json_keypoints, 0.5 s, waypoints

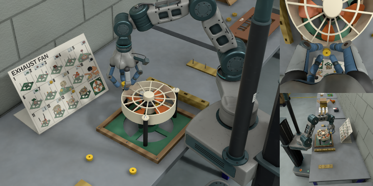R 464 209 969, 0 0 -100, 47 88 0, 39, tips 0 -29 157, 28 0 157, 0 29 157, -29 0 157. Base. Camera -609 1089 2024, 58 -52 -63, -67 -74 0
{"arm": {"points": [463.9, 208.4, 1088.6, 450.3, 183.1, 968.5, 477.7, 234.8, 968.7], "thumb": [0.0, -28.5, 157.4], "index": [28.0, 0.0, 157.1], "middle": [0.0, 29.0, 157.5], "ring": [-28.5, 0.0, 157.3]}, "base": [0.0, 0.0, 0.000]}

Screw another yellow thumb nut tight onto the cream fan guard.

{"arm": {"points": [464.1, 210.0, 1088.3, 483.0, 187.5, 968.4, 445.6, 232.3, 968.3], "thumb": [0.0, -29.1, 157.4], "index": [28.9, 0.0, 157.1], "middle": [0.0, 29.2, 157.1], "ring": [-29.0, 0.0, 157.5]}}
